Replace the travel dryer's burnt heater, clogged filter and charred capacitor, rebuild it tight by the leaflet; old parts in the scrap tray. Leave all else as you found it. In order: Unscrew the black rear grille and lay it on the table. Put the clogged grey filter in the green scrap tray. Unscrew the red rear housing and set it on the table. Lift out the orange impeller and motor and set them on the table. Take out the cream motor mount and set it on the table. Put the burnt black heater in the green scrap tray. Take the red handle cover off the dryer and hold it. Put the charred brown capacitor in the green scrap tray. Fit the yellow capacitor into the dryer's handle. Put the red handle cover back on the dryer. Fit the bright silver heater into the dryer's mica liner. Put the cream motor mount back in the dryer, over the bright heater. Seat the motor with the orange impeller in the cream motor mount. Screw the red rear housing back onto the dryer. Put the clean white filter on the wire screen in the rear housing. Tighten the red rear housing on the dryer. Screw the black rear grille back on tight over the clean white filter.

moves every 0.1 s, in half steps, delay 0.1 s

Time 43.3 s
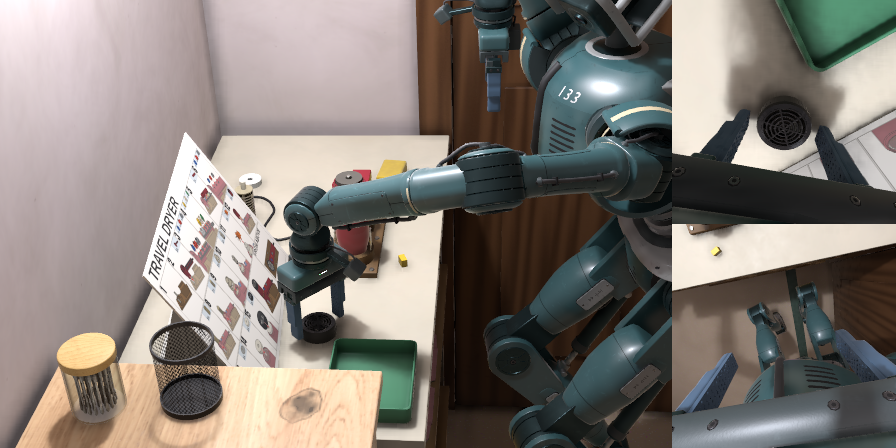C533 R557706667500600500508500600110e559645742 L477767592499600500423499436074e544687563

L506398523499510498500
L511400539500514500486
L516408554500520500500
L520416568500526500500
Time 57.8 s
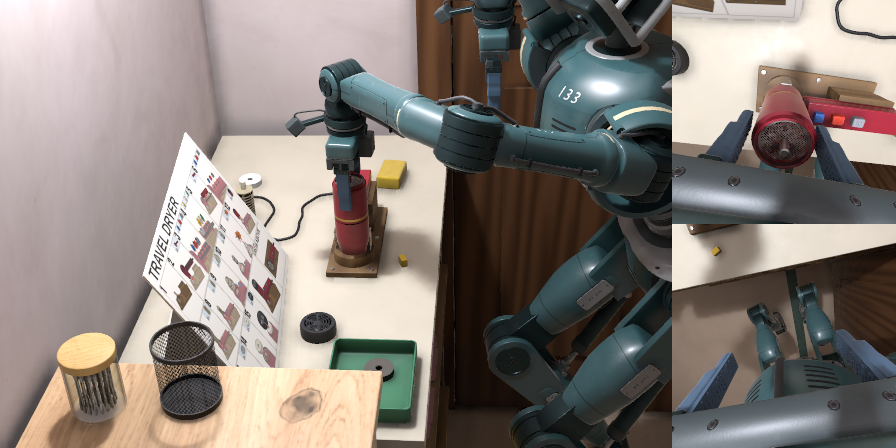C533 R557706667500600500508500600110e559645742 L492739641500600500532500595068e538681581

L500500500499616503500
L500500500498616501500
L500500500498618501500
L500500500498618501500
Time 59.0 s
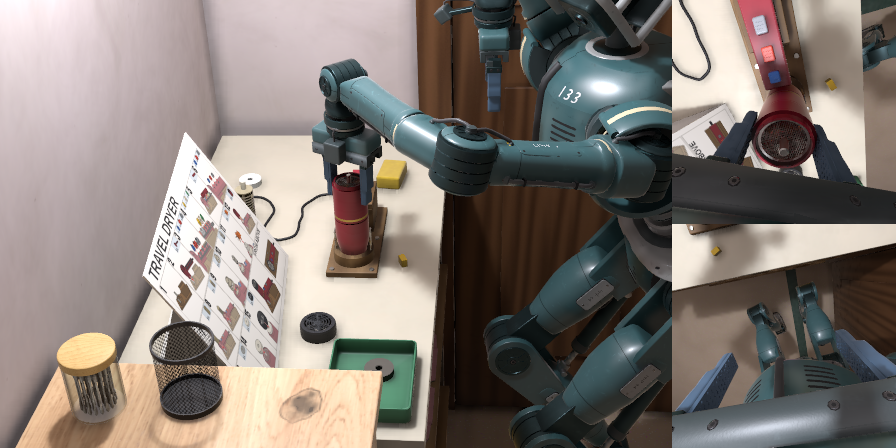C533 R557706667500600500508500600110e559645742 L492739641500600499589500454058e535688579

L501500502502384499500
L501500502504382498500
L501500502504382498500
L500500500504382498500e505482502
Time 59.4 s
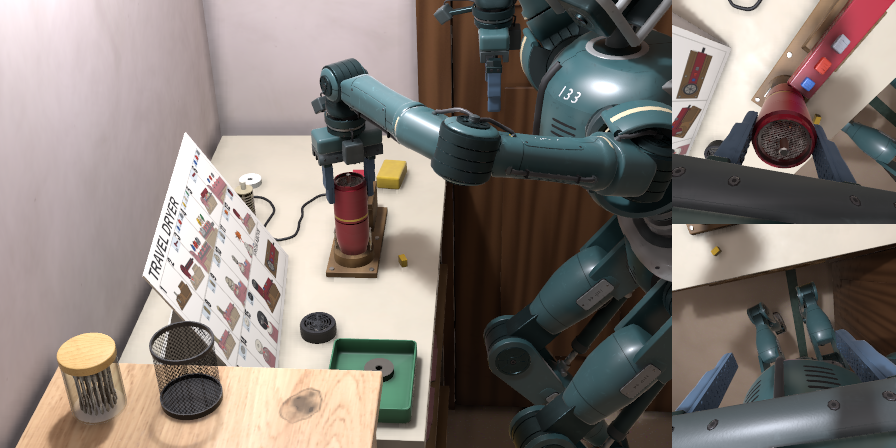C533 R557706667500600500508500600110e559645742 L492739641499600499592501540058e536685580

L500500500503382497500
L500500500503384497500
L500500500504384498500
L498500501504382498500
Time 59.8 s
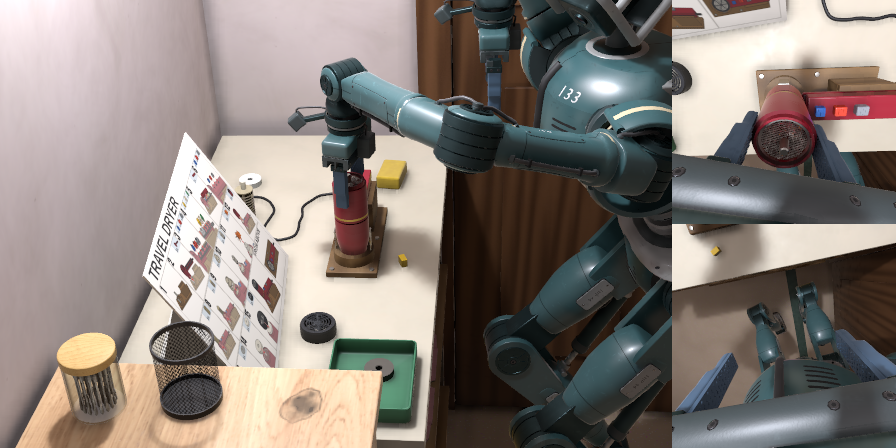C533 R557706667500600500508500600110e559645742 L492738641499600498527502596058e537681581

L498502501504382498500e507480506
L498502501505382497500
L500502500504384498500
L500502500504382500500
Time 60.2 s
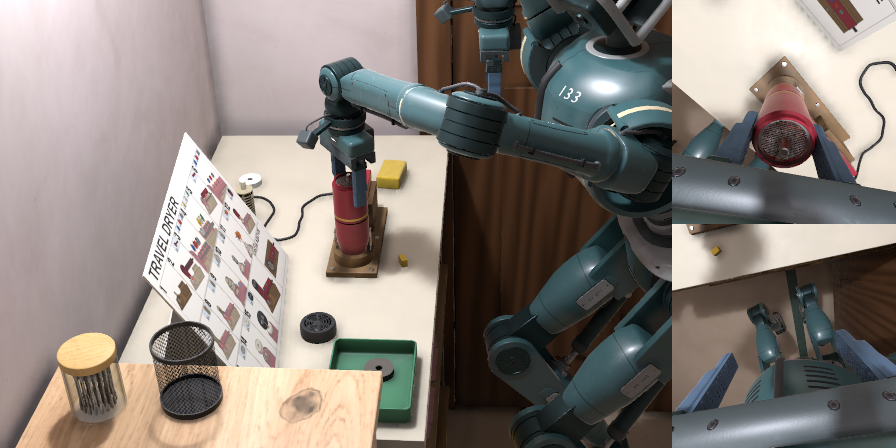C533 R557706667500600500508500600110e559645742 L492738641500600498442501581058e539676583

L499502498504384500500
L499502498503382501500
L499502498503382501500e513474509
L499502498503392501500
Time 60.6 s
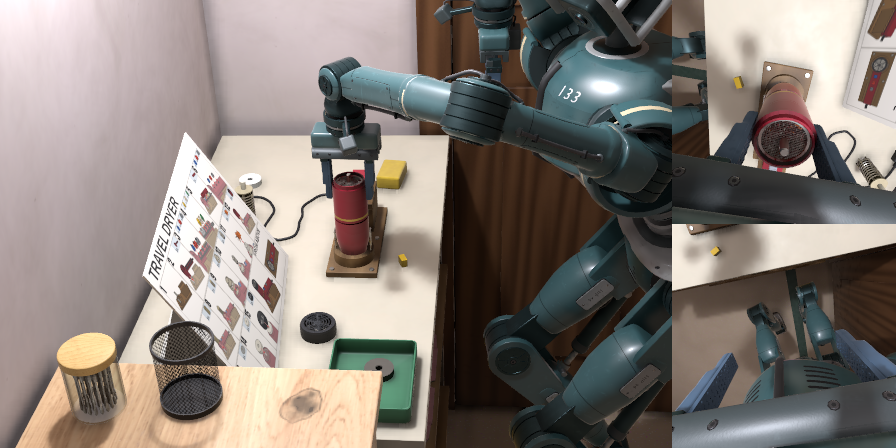C533 R557706667500600500508500600110e559645742 L492738641500600499400500506058e540672585

L499502498503432501500
L499502498503476501500
hold
hold
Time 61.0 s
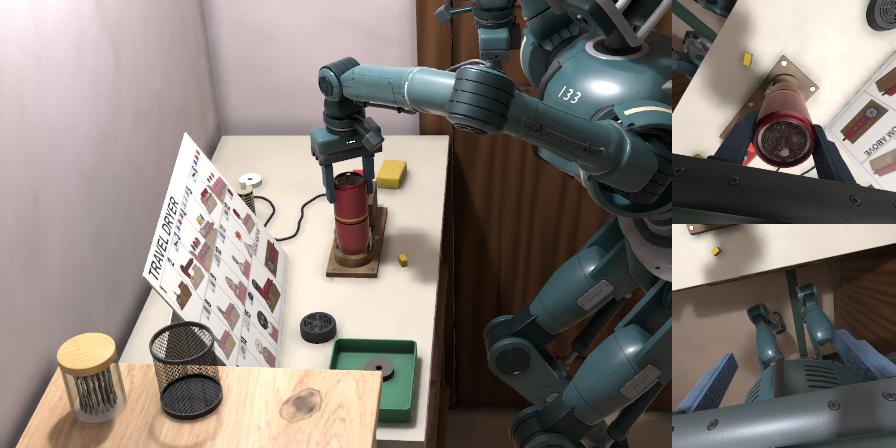C533 R557706667500600500508500600110e559645742 L492738641500600499406500465058e542669587

L500500500500500500500
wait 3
L500502500501550502510
L502502499501598502509
L501502497501614502500
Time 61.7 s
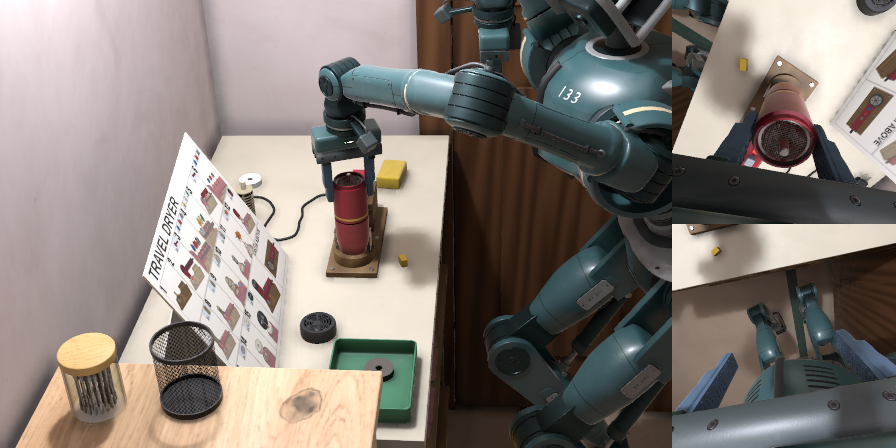C533 R557706667500600500508500600110e559645742 L492738641500600500401500490063e542670586

L500500500501612502500
L500500500499612503500
L500500500499612503500
L500500500498614501500e495516494
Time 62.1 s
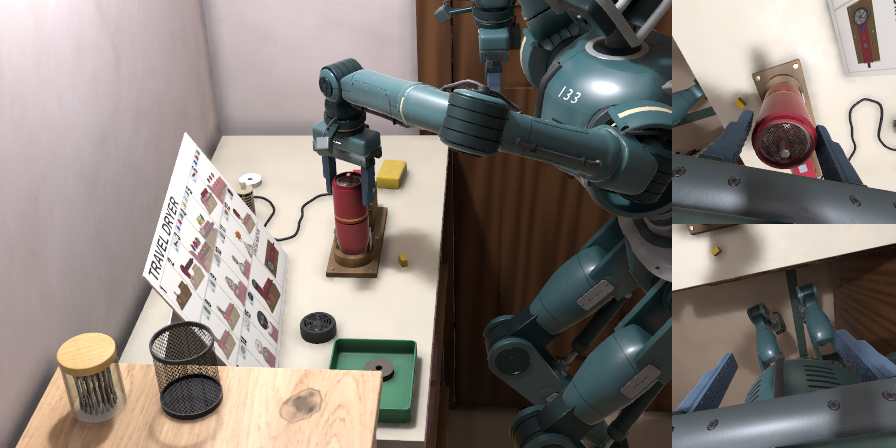C533 R557706667500600500508500600110e559645742 L492738641500600500427500569067e540675583

L500500500498614501500
L500500500501614502500
L500502500501612502500
L500500500498612501500
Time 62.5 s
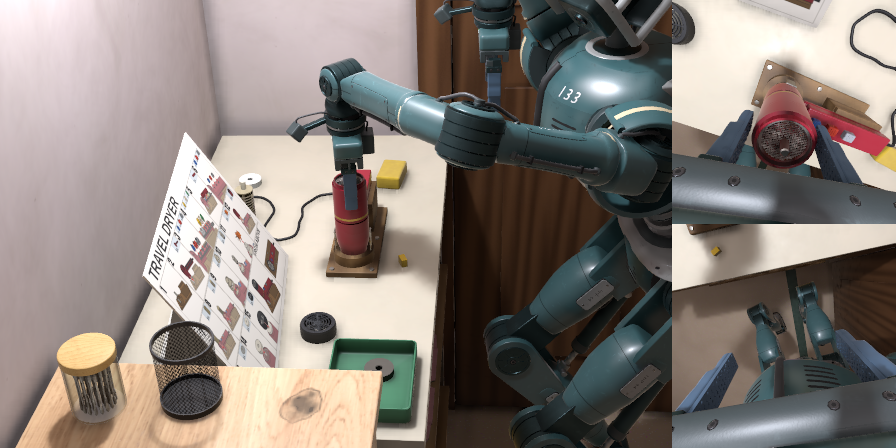C533 R557706667500600500508500600110e559645742 L492738641500600500505500600067e538679581

L500500500498614501500e496512500
L500500500501614502500
L500500500501612502500
L500500500498614501500
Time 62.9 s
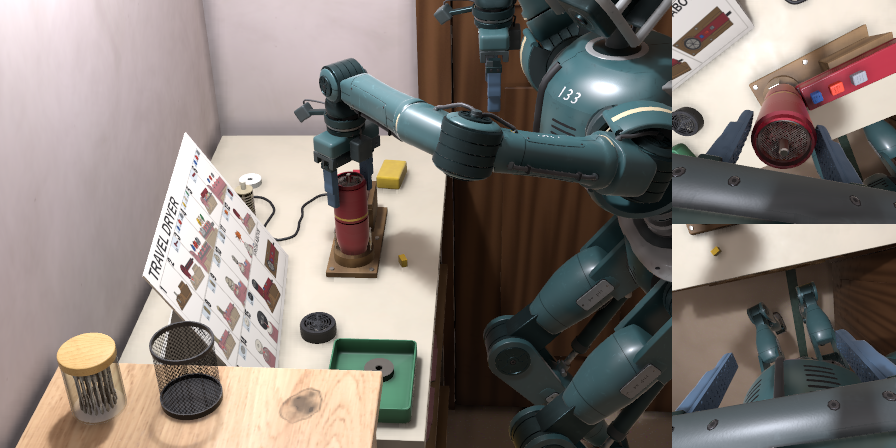C533 R557706667500600500508500600110e559646742 L492738641500600500579500562067e537683580

L498500501498616501500
L498500501499612503500
L500500500501598502481e497506499
L502500499500520500500
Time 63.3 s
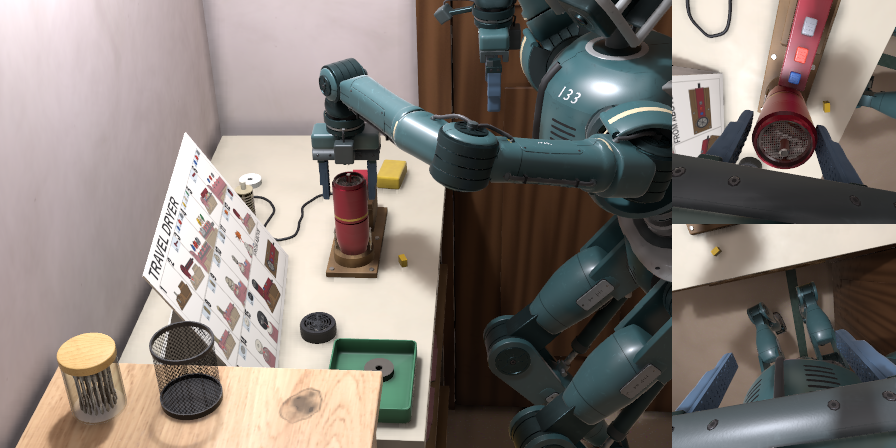C533 R557706667500600500508500600110e559646742 L492739641499600500598500481067e536687580

L500500500499432498500
L501500502501392497500
L501500502502384499500
L500500500501384497500
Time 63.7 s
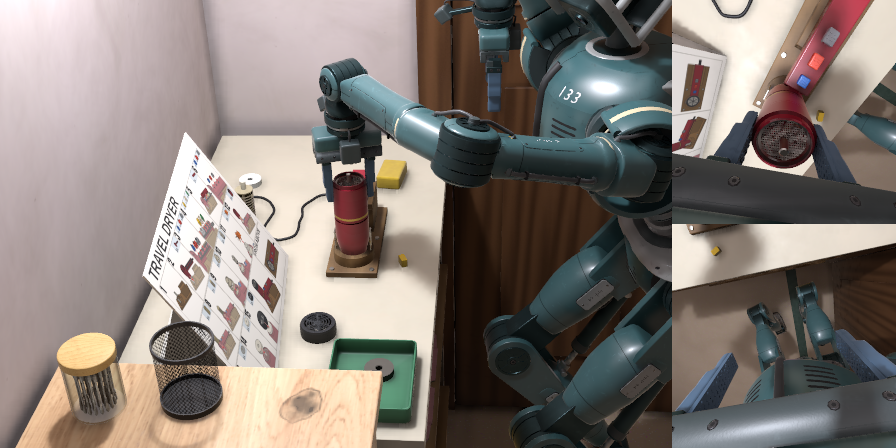C533 R557706667500600500508500600110e559645742 L492738641499600500596501528058e536685580

L500500500501386497500
L500500500503386497500e506480504
L500500500503388497500
L500500500504386498500
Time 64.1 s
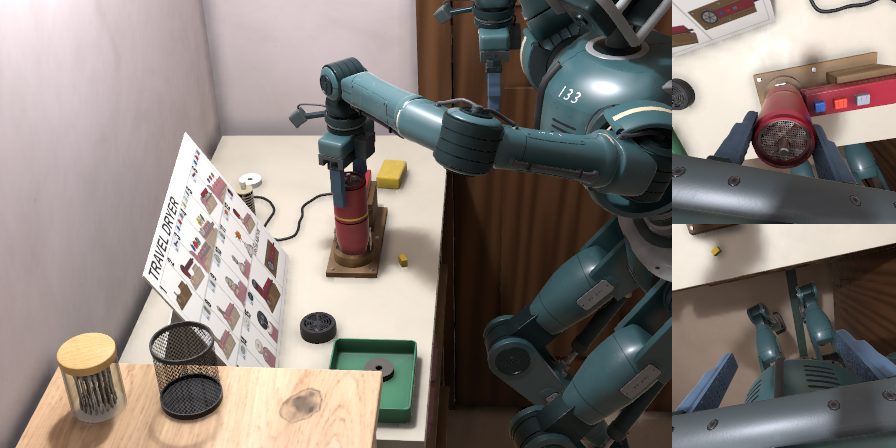C533 R557706667500600500508500600110e559645742 L492738641499600499550501586058e537682581

L500500500504386498500
L500500500504388498500
L500500500504388498500
L500500500506384499500
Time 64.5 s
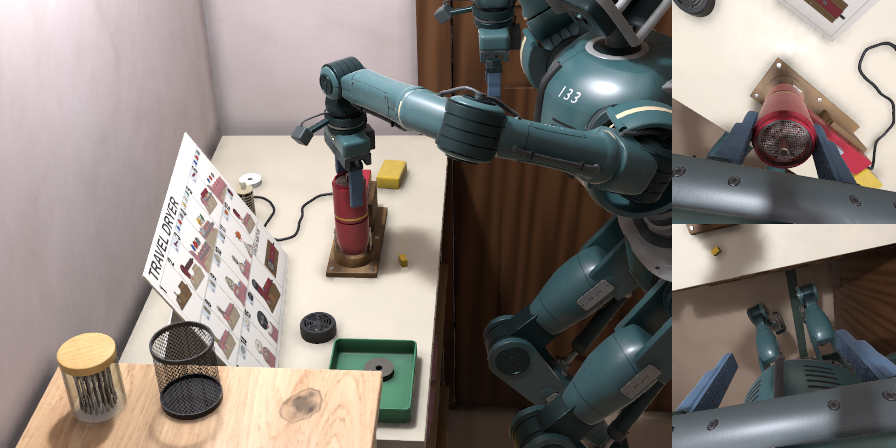C533 R557706667500600500508500600110e559645742 L492738641500600498457502590058e538678582

L500500500504386500500e511478504
L500500500504388500500
L500502500504388500500
L500502500503388501500
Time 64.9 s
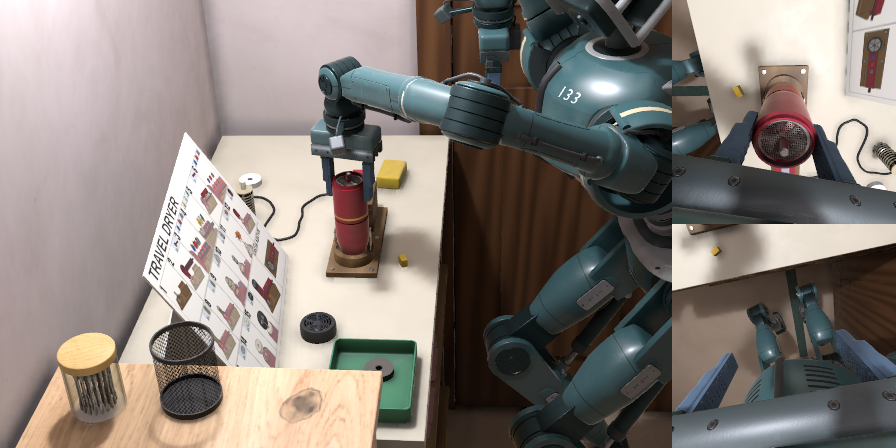C533 R557706667500600500508500600110e559646742 L492738641500600499403500526058e540673584

L500498500501394497500
L500482500499434498500
L500458500500476500500
L500440500
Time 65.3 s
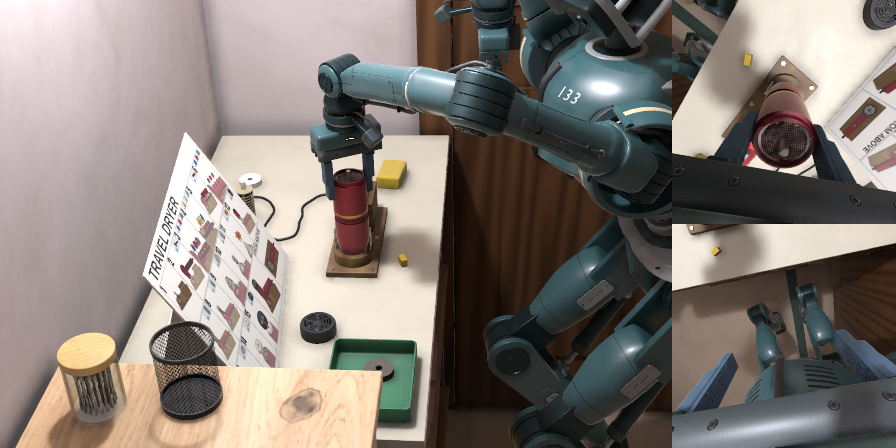C533 R557706667500600500508500600110e559646742 L492735641500600500406500465058e542669586

R497500499 L500430500
R484502494 L500428500
R470506488500502500500 L502432499
R453510480 L503450492
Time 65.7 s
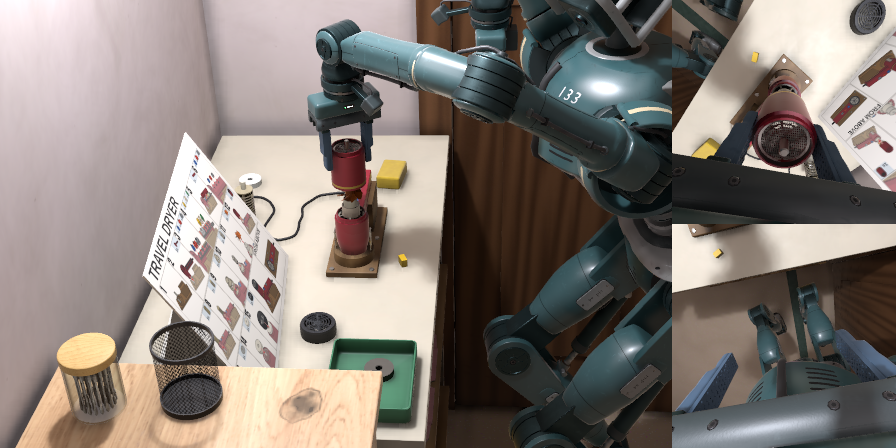C533 R554706667500600500508500600110e559646742 L492720641500600500406500465058e545664587

R441516477501502502500 L506472480
R430522473501504502500 L512496455
R424524469500504500500 L522518433e527494439
R421526468500504500500 L527538415500498500500
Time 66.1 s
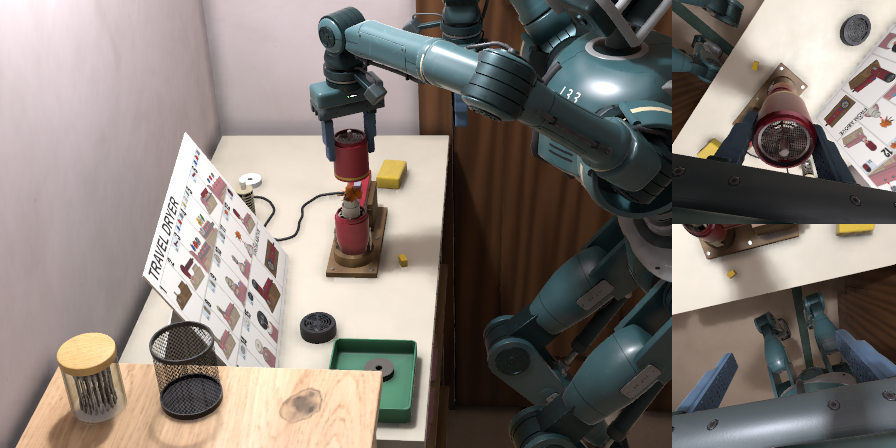C533 R541710661500600500511500599110e553648736 L494716634500600500406500465058e548662583

R419528469 L530552409
R419528469501502502500 L532562408
R419530467501504502500 L530568409500498500500
R420530466498504501500e470526454 L528574414
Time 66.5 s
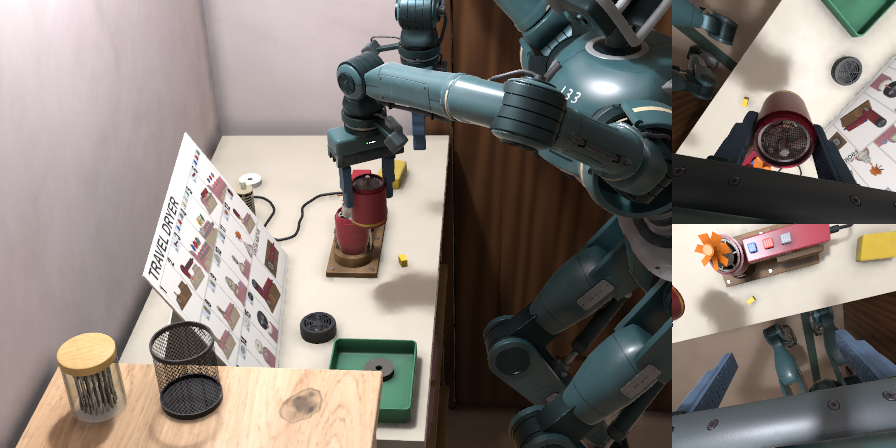C533 R523716654500600501513499599110e544653727 L501728614500600500407500464058e556664565

R421530468498504501463 L527578421499498498500
R422530470 L523580430
R425532471499502503460 L519582441
R432530472499504503460 L513572461
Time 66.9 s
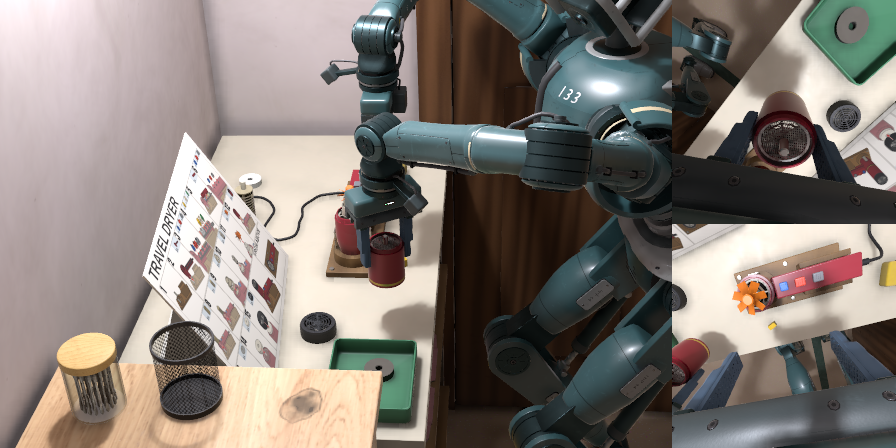C533 R506723647501600500516500599094e537660716 L506745597500600500407500463058e563673551

R440526475500504500460 L507552481e502538477
R452524483500502500460 L503528492
R466520485499500503460
R483510492499500503464
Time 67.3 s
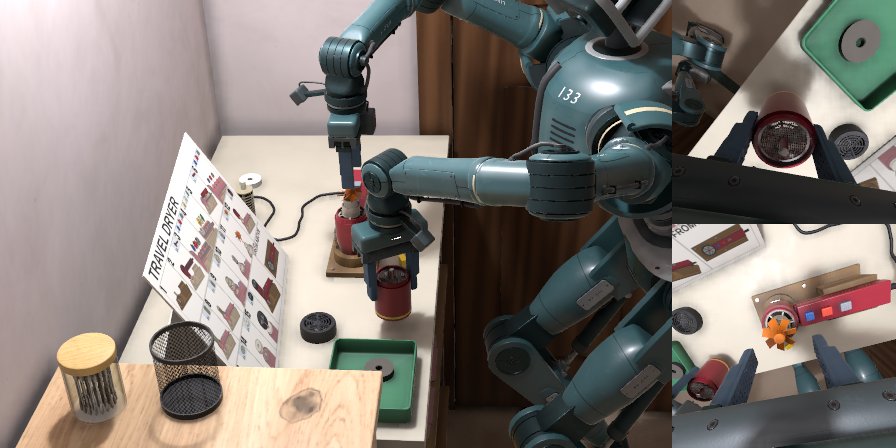C533 R494729642501600500518499598058e532668707 L508755593500600500407500463058e564680546

R495502498
hold
R500500500
R500502500 L500502500
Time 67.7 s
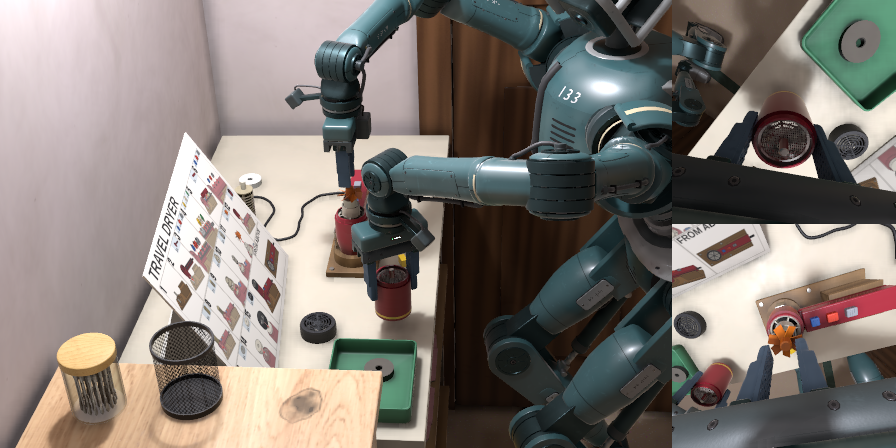C533 R492730641500600500518500598027e531670705 L508755593500600500407500463058e564680546

R503512501 L500518500
R505522502 L500536500
R504526500 L500542500
R502524499500500500480 L500536500
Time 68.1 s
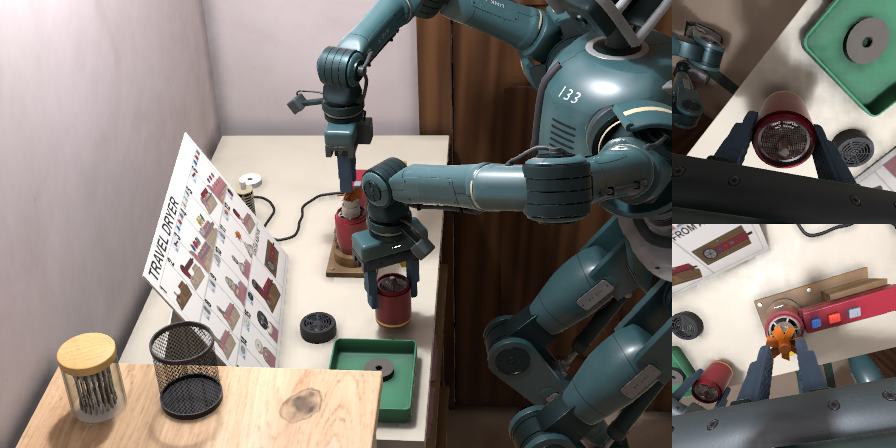C533 R493733642500600500518500598027e531670705 L508760593500600499407500463058e563682546

R502514499 L500520500501500502500e497516495
hold
hold
L500506500502500499516
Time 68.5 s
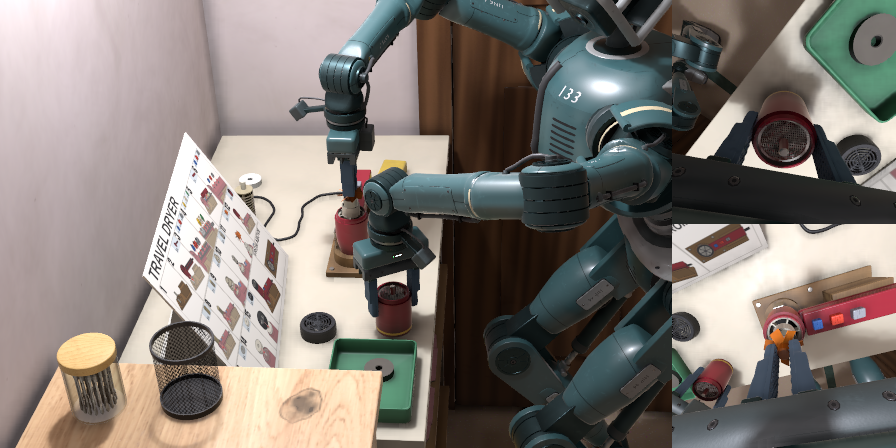C533 R493735641500600500518500598013e530671706 L508763593500600499407499463058e562684545

L500504500
L500502500
hold
R500496500 L500494500
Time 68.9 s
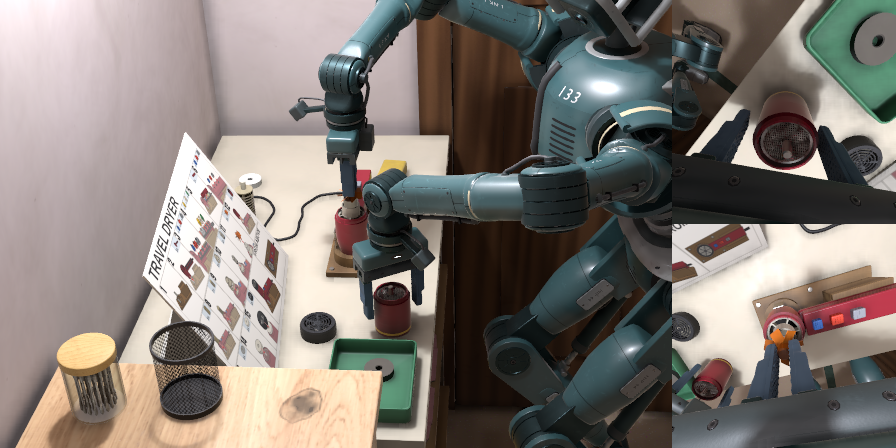C533 R493735641500600500518500598013e530671706 L508764593500600500407500463074e561685545

R500476500 L500474500
R500454500 L500452500
R504450505 L501438502
R510458513 L498436505
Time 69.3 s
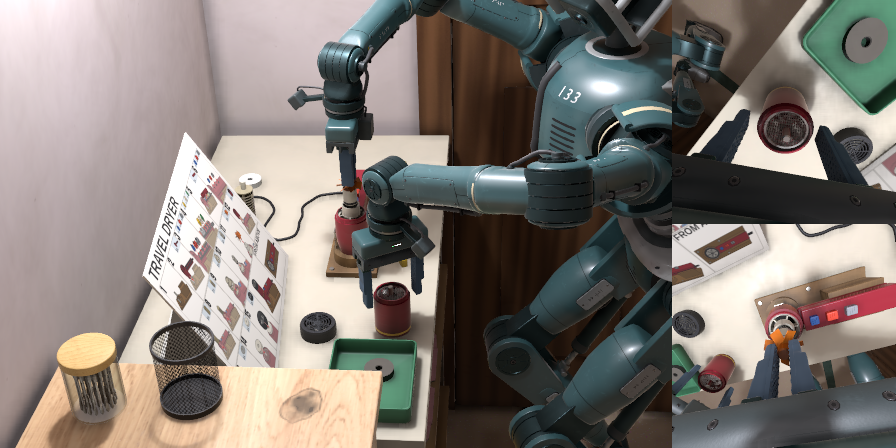C533 R493729642500600500518500598013e531670706 L508756593500600500407500463074e563683545

R526474532 L492442526500506500500
R544492552 L483452550498512501471
R558512572e520468586 L475460578498520501500
R566530580e524474590 L469466598500524500500
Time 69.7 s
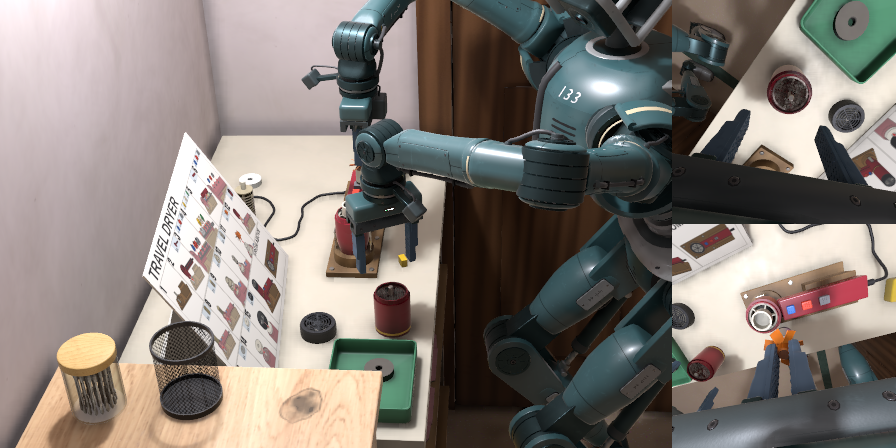C533 R501725650499600500518500598012e534664714 L505744601500600500405499468069e562678549

R568548581e521486587 L465472609500526500500
R564564576501502497500e516498577 L465478614500528500500
R555578565 L463484610500526500500
R546588556 L466490602500524500500
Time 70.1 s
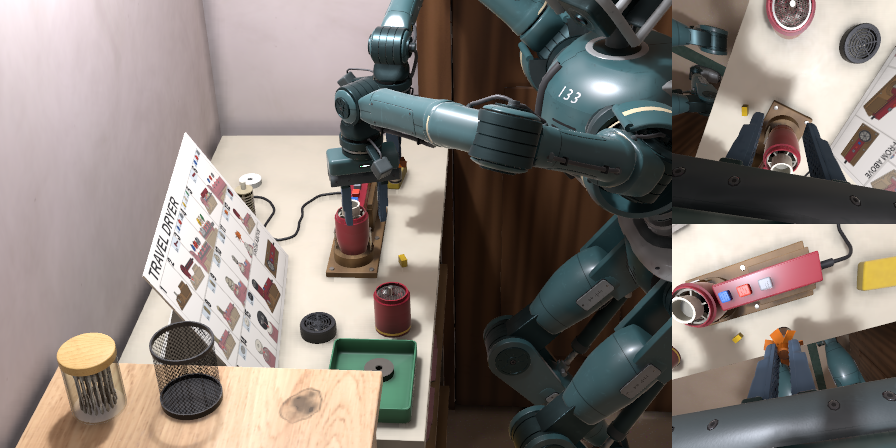C533 R515737667500600500518500598012e539660733 L498739625500600499401500489045e548674566

R533594538 L473498583501520502500
R518592520 L482506557503514501500
R509576509 L490506527
R503552503500498500500 L496502506501502502500
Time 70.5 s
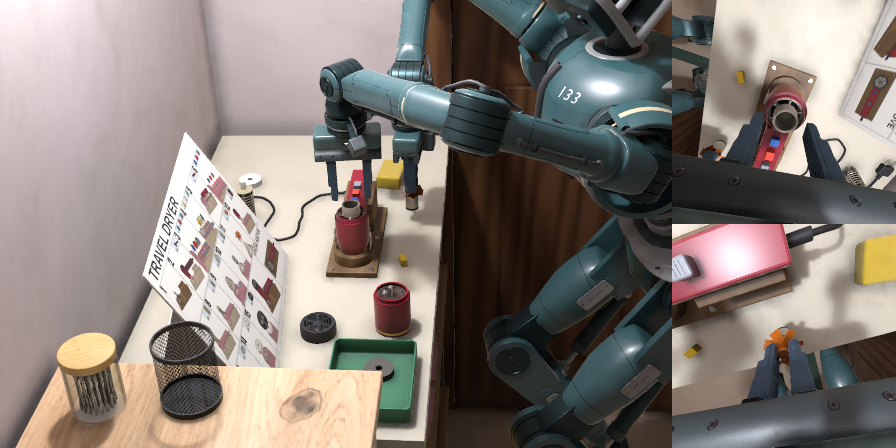C533 R521757674500600500519500598012e536665739 L493739641501600500400501502045e540675582

R500524500
R500506500
hold
hold
hold
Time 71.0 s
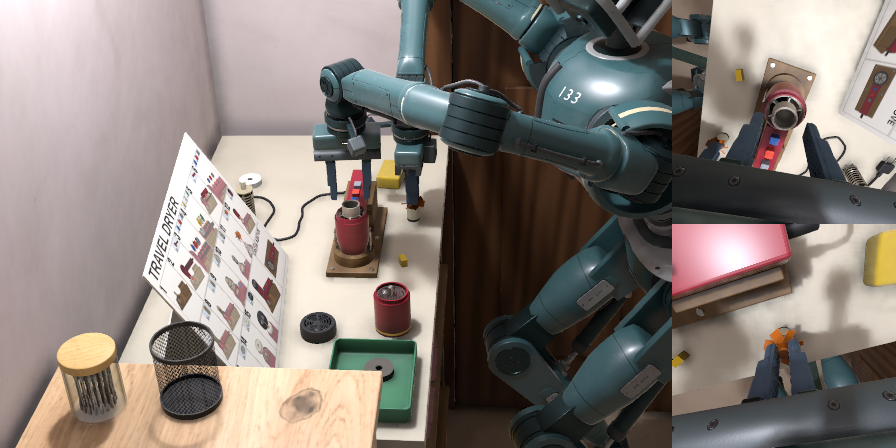C533 R521761675500600500518500598012e534668738 L492738641500600500400500502045e540675583

R500502500500500500515 L499514498
R498500501 L499528498
L499532498
R499496498 L499528498500500500477
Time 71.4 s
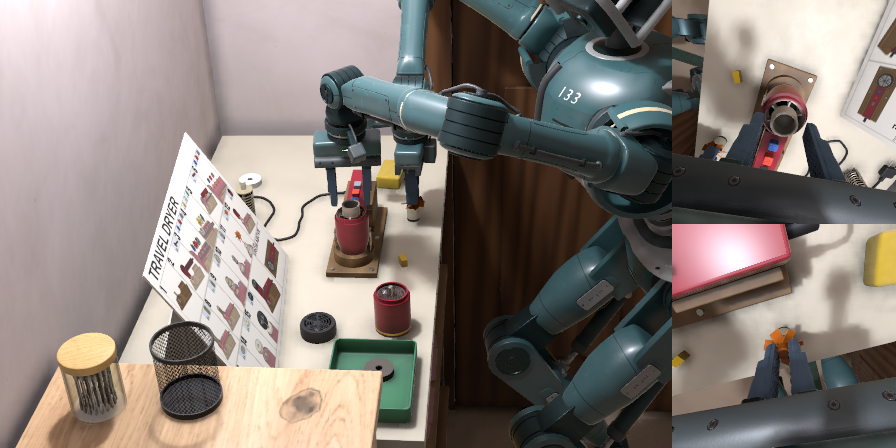C533 R521761675500600500518500598012e534668738 L492742641500600500400500502045e539676582

R499482498 L500518500
R500466500
R500462500
R500466500
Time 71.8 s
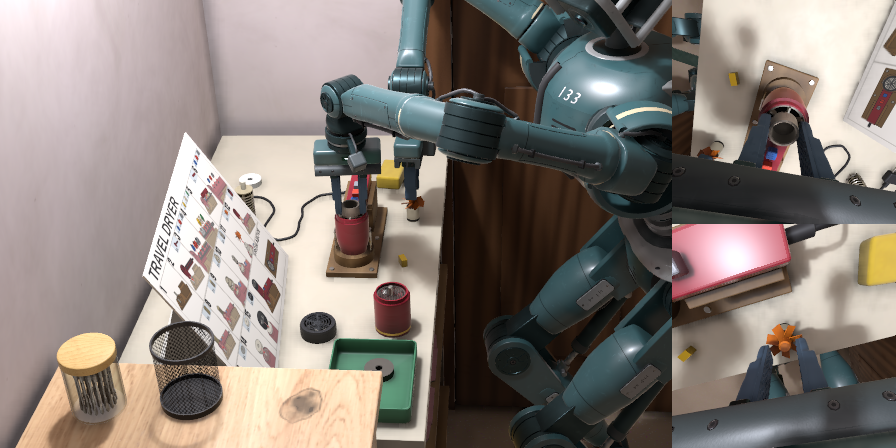C533 R521757674500600500518500598027e535667739 L492745641500600500400500502030e538678582

R500480500
L500496500
L500474500e506484504
L499452498e511474504
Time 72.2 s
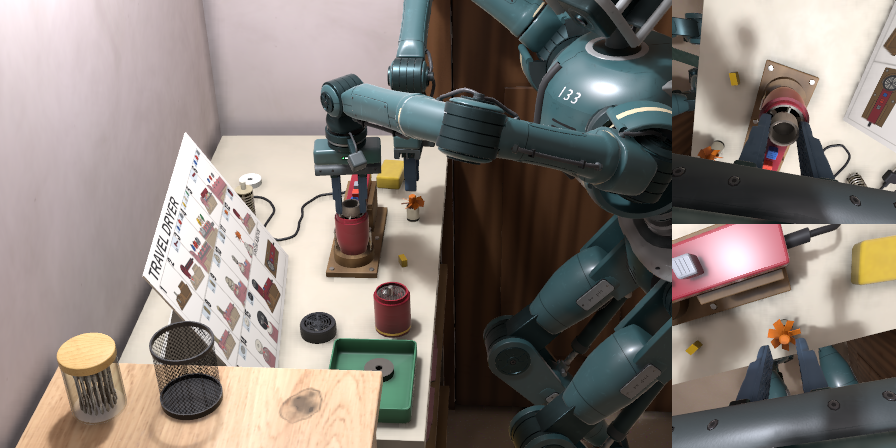C533 R521753674500600500518500598027e537665740 L492745641500600500400500502030e538678582

L497448493500506500500
L491458485500514500500
L479476464500528500500
L469494442498546501500
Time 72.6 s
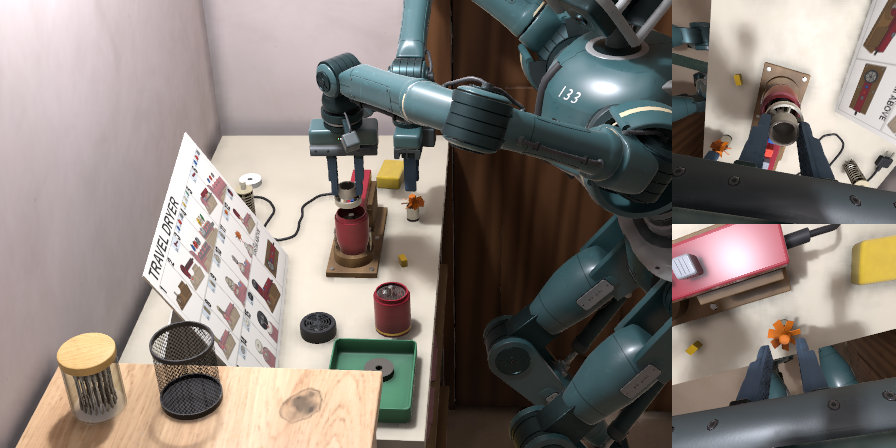C533 R521753675500600500518500598027e537665740 L491734639500600500401500510030e541674582

L458524425498560501500
L453550418498566501500
L458576425501562502500
L467592438501552502500
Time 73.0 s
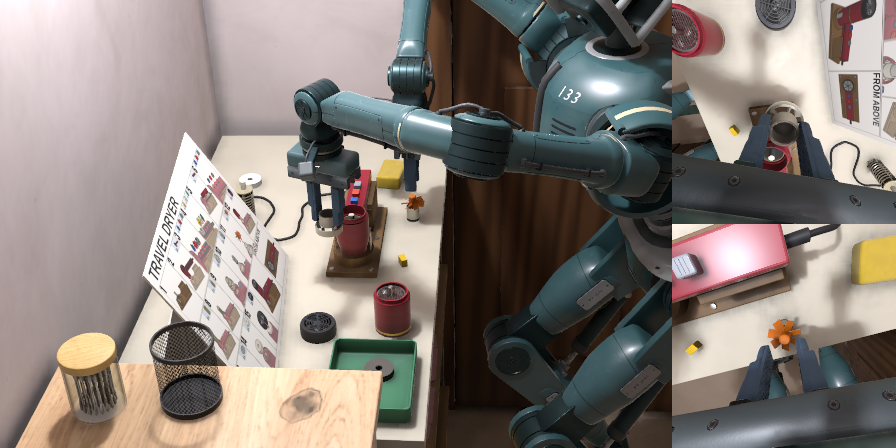C533 R521753674500600500518500598027e537665740 L483739624500600500412500547030e540680575

L479600459498534501500
L487600477498518501500
L494578492
L499554498501502502500
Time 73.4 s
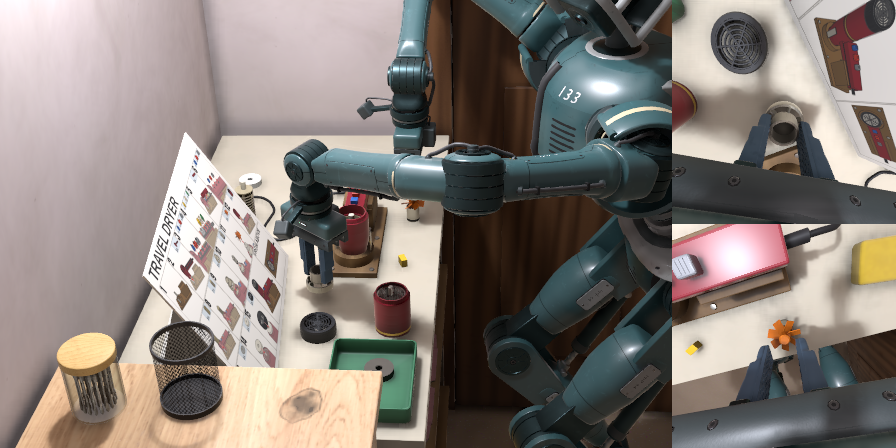C533 R521753675500600500518500598027e537665740 L478763614501600500428501570030e538693571

L500528500
L500508500500500500500
hold
hold
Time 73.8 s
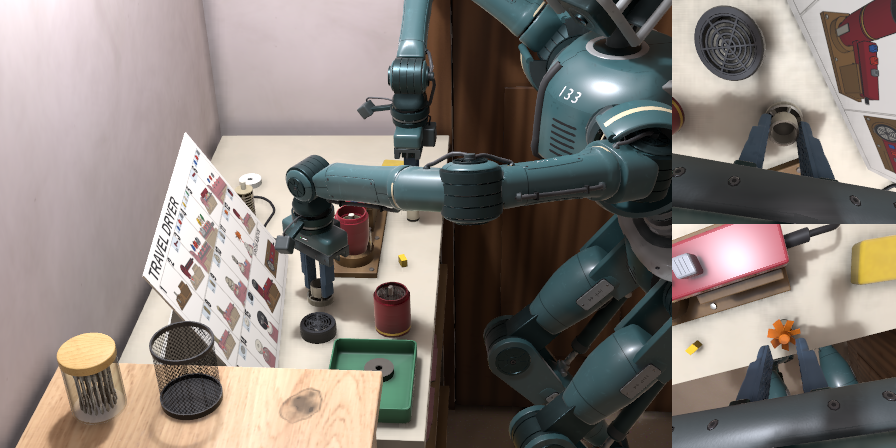C533 R521753675500600500518500598027e537665740 L478768614500600500429500570030e537696571

L500502500500500500515
L500500500
hold
L500494500
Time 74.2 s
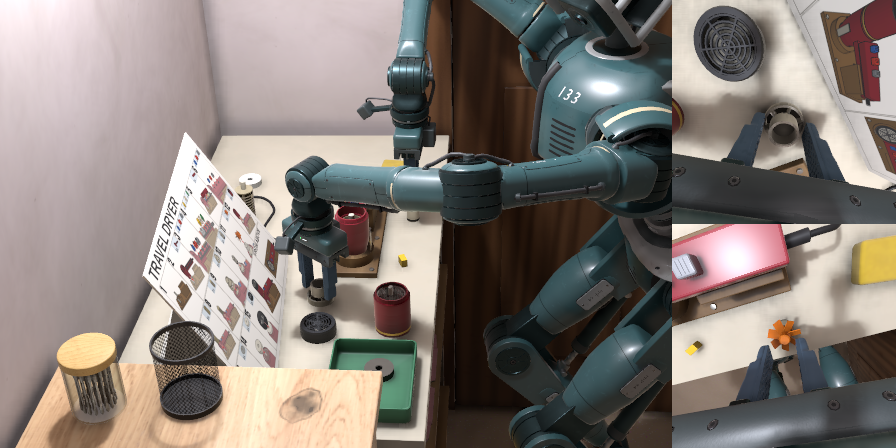C533 R521753674500600500518500598027e537665740 L478768614500600500429500570045e537696571

L500476500
L501454502
L503428505500498500500e508460503
L508416512500496500500
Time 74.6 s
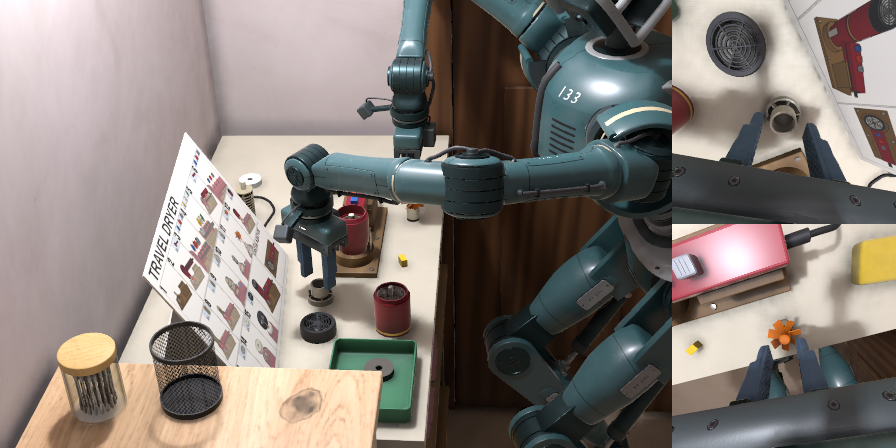C533 R521753674500600500518500598027e537665740 L478761614500600500429500570045e538694570

L514418526500492500500
R500500500 L523430540500486500472
L531446556499480498500
L538462568499476498500
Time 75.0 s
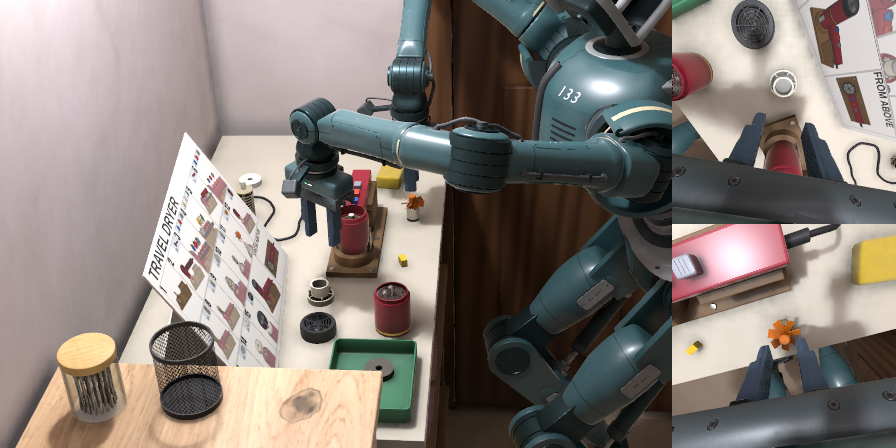C533 R521753675500600500518500598027e537665740 L481744621499600500423500564037e540684572

L543482577500474500500
L543496577502474499500
L533510562501480497500
L520514539502486499500
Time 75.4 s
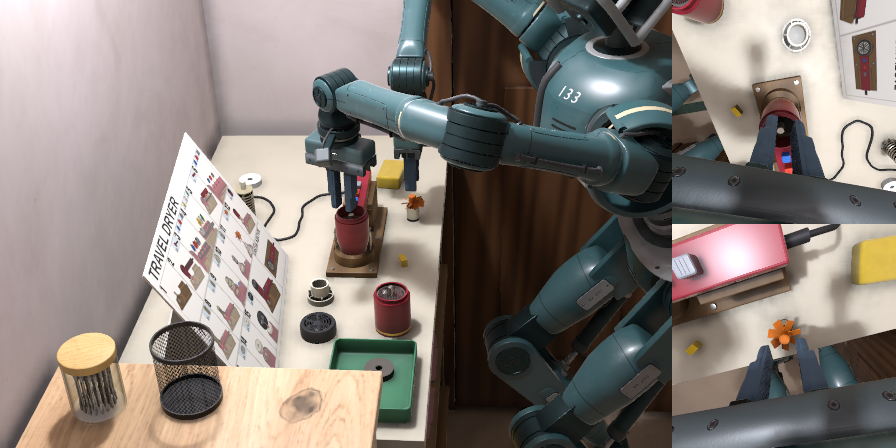C533 R521753675500600500518500598027e537665740 L490740638500600500412500548017e539679579

L511512519500492500500
L503504505500498500500
hold
hold
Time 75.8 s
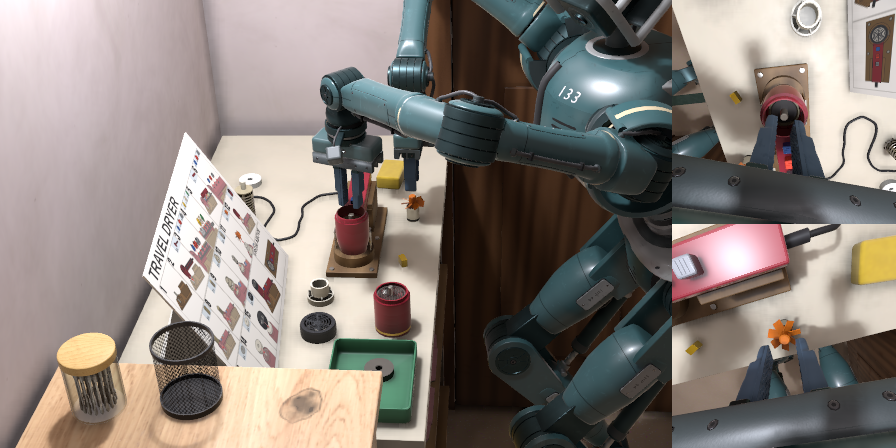C533 R521753675500600500518500598027e537665740 L492742641500600500410500544017e538679582

L500516500
L500530500
L499536498
L499532498
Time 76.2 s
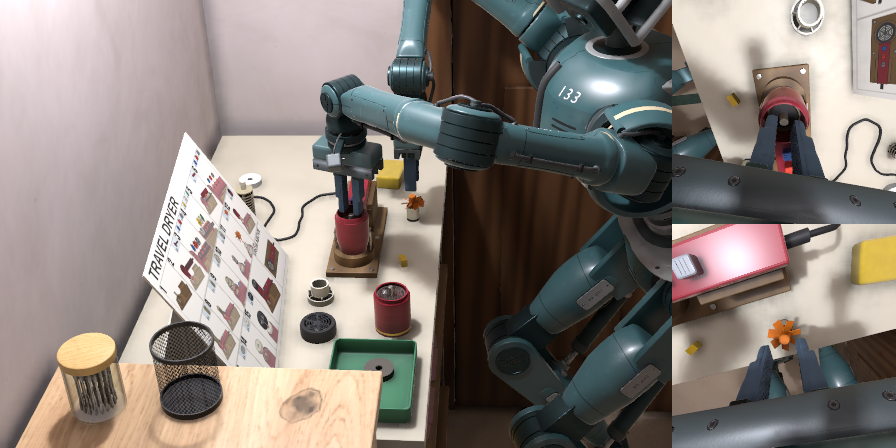C533 R521753675500600500518500598027e537665740 L492747641500600500410500544017e537680581

L500518500
L500506500500500500483
hold
hold
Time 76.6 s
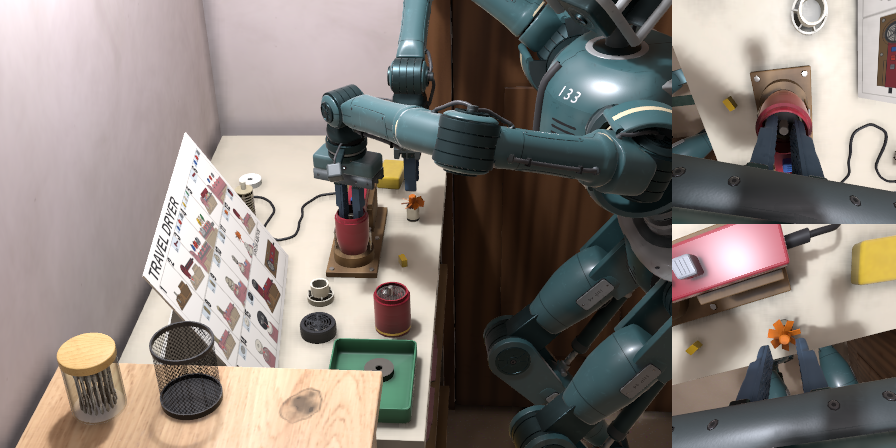C533 R521753675500600500518500598027e537665740 L492750641500600500410500544012e537682581

hold
L500496500
L500480500
L500462500
